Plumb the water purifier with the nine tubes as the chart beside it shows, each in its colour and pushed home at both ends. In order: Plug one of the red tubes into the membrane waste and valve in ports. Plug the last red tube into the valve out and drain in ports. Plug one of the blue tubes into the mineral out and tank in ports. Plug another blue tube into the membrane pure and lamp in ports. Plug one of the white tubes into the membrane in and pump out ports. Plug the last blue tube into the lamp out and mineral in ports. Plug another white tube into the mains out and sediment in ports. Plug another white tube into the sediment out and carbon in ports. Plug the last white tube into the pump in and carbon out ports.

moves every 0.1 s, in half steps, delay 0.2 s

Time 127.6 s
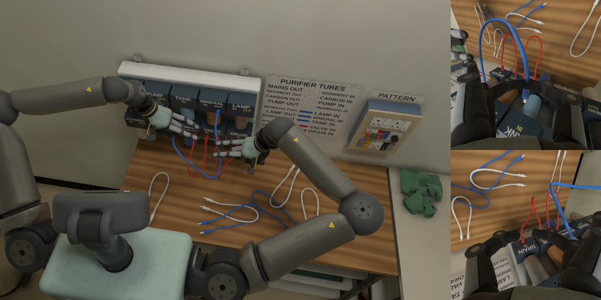C556 R520753404463591518409461512017t500482628i523602629m500517630r477602630e581683326 L463738425545590501412544517000t500511628i523414642m500494630r477423645e362663385

R524566444e521548459 L509504553
R516546461500502498500e514542470 L504504538
R509528475e507532485 L499500522
R502510488 L498498510
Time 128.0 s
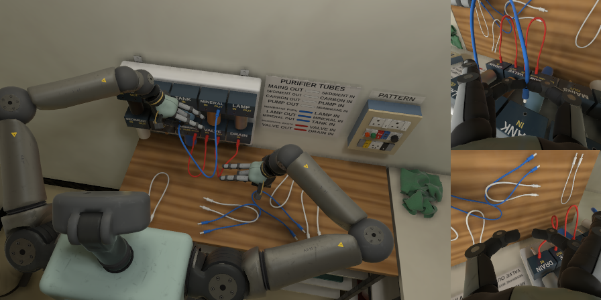C556 R527768392465592520409462514018t500482628i523602629m500517630r477602630e587694314 L466739437544590501412544517000t500511628i523414642m500494630r477423645e371665389

hold
R496498497
hold
hold
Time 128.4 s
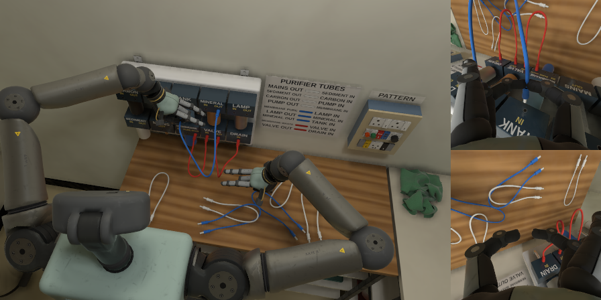C556 R528771390465592520408462514018t500482628i523602629m500517630r477602630e589698311 L466739440544590501412544517000t500511628i523414642m500494630r477423645e373665390

hold
L496492509
L494488521
L494492519500498500500
L497498514
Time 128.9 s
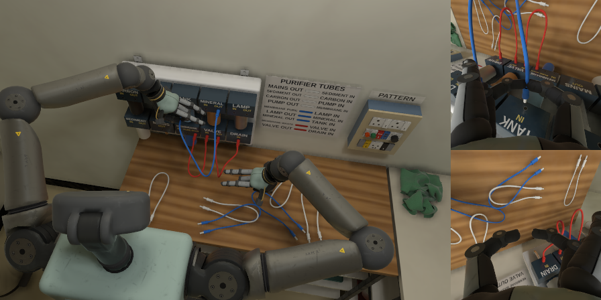C556 R528771390465592520408462515018t500482628i523602629m500517630r477602630e589698311 L466738441545590501412544517000t500511628i523414642m500494630r477423645e374665390

L500502510
L502502509500502500500
L502498509502506498500
L500494508506510499500
